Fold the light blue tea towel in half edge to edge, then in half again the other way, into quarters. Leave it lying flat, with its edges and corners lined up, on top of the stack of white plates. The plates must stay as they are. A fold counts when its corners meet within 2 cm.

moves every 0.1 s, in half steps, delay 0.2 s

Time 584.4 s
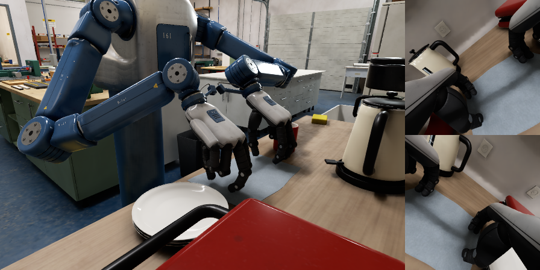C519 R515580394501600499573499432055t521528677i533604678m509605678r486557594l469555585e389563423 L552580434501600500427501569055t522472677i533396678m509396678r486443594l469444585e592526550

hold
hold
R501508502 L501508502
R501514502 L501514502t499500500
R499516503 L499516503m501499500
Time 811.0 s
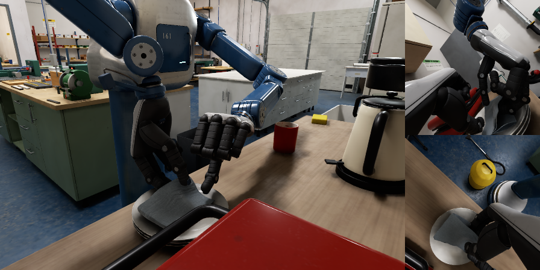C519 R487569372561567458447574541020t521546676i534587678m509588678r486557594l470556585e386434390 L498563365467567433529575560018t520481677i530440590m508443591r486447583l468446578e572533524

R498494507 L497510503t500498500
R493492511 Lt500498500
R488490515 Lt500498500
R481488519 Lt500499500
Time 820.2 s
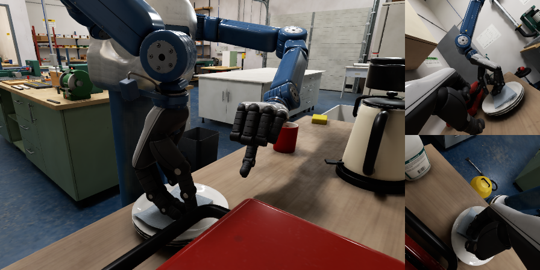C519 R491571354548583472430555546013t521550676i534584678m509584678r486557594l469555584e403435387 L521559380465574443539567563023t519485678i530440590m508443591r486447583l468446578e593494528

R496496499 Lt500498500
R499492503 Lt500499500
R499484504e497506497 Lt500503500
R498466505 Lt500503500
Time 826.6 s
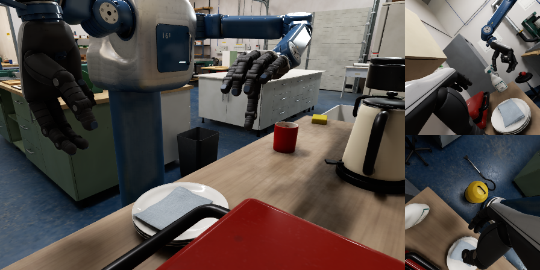C519 R446535357559574469442566547060t521526676i534607678m509607678r486557594l469555584e338436414 L522531392465574443539567563136t521517674i530349676m505351678r482350673l460353646e602478541

Lt500499501i500501500
hold
hold
hold
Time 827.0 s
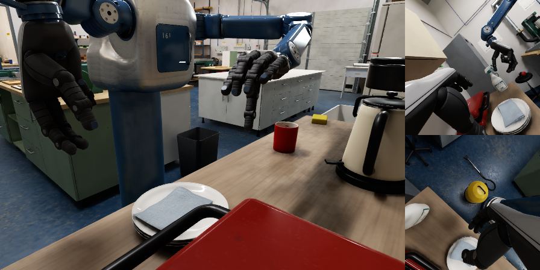C519 R446535357559574469442566547060t521526676i534607678m509607678r486557594l469555584e338436414 L522531392465574443539567563136t521516675i530356678m505351678r482350673l460353646e602478541

hold
hold
hold
hold
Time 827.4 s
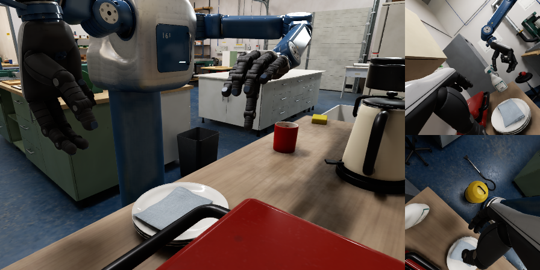C519 R446535357559574469442566547060t521526676i534607678m509607678r486557594l469555584e338436414 L522531392465574443539567563136t521516675i529357679m505351678r482350673l460353646e602478541

hold
hold
hold
hold
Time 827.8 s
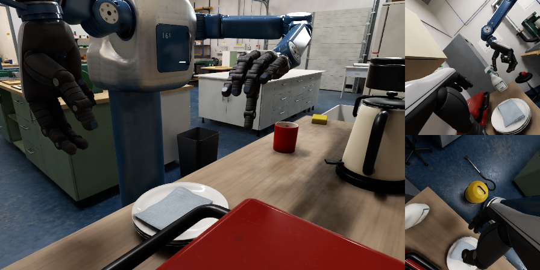C519 R446535357559574469442566547060t521526676i534607678m509607678r486557594l469555584e338436414 L522531392465574443539567563136t521516675i529357679m505351678r482350673l460353646e602478541

done
